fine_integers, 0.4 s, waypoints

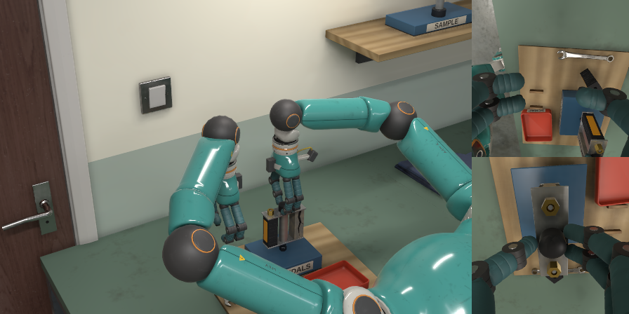R 484 1 1056, -1 1 -100, -97 25 1, 25, tips 0 -21 145, 12 21 147, -12 21 147. L 431 232 1110, 0 0 -100, 97 -26 0, 45, tips 0 32 129, 12 -30 131, -12 -30 131. Base. Camera -500 986 1962, 67 -57 -49, -65 -76 -1
48422,83,105592,19261,-24793,-135,2529,0,-2141,14535,1152,2088,14664,-1151,2110,14666,43113,23160,111014,-24849,-19145,12,4487,0,3172,12932,1152,-3026,13065,-1151,-3026,13065,0,0,0

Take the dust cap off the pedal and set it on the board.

48429,75,105614,19264,-24789,-134,723,0,-745,14008,1152,837,14282,-1152,1026,14285,43116,23157,111007,-24848,-19143,13,4504,0,3166,12935,1152,-3095,13056,-1152,-3095,13056,-9,-9,0
